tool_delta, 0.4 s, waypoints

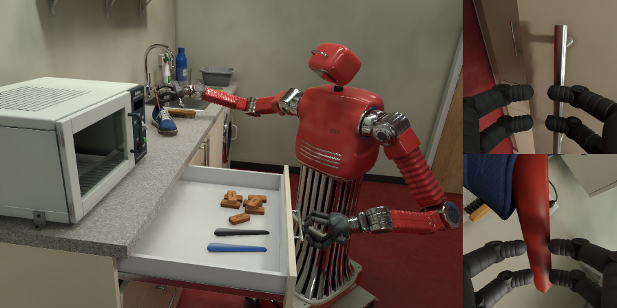R -373 358 1684, -88 1 -47, 36 -64 -68, 21, tips 18 -20 131, 18 16 130, -18 17 130, -18 -15 131. L 282 643 931, -86 43 27, -41 -91 13, 13, tips 19 15 131, 18 -14 131, -18 -15 131, -18 14 131. Camera 662, 2 37 93, 100 -5 0

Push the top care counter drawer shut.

R500500500500500500512t500493500i500508500m500508500r500491499 L510525556498502499499t500501500i500500500m500500500r500500500
